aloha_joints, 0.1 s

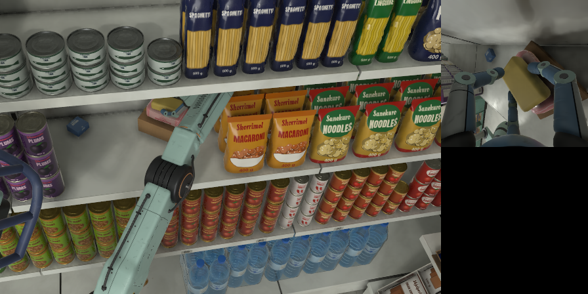R joints 39 48 25 56 103 89, 590 -232 1131, 35 66 -66, -31 -59 -75, 51, tips 0 -28 144, 34 14 146, -33 14 146. Torso joints 192. Camera -486 -88 2234, 61 -19 -77, -21 -97 8
[0.689, 0.845, 0.434, 0.975, 1.799, 1.562, 0.36, 0.000, -0.028, 0.144, 0.034, 0.014, 0.146, -0.033, 0.014, 0.146, 0.192]

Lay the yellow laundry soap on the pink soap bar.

[0.690, 0.853, 0.412, 0.976, 1.805, 1.573, 0.52, 0.000, -0.048, 0.147, 0.042, 0.023, 0.147, -0.042, 0.023, 0.147, 0.192]
